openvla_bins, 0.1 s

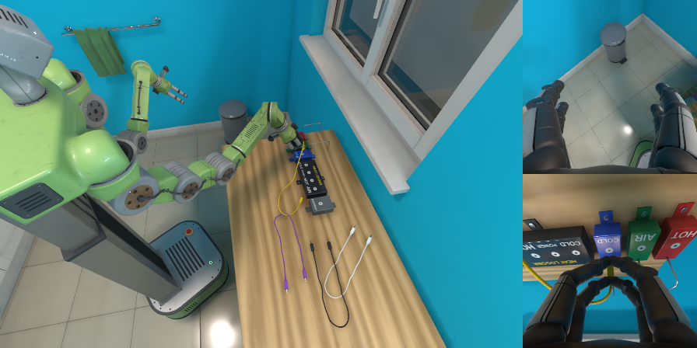R 177 -135 1124, 57 45 69, -10 -80 60, 0, tips 18 -4 146, 18 5 147, -18 8 147, -18 -7 147. L -478 -434 1274, 14 3 99, 88 46 -14, 126, tips 18 74 147, 18 -74 147, -18 -74 147, -18 74 147. Base. Camera 924, -3 -60 -80

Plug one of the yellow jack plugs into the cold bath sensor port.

128 128 128 128 128 128 0 128 128 128 128 128 128 128 128 128 128 128 128 128 128 128 128 128 128 255 128 128 128 128 128 128 128 128 128 128 128 128 128 128 128
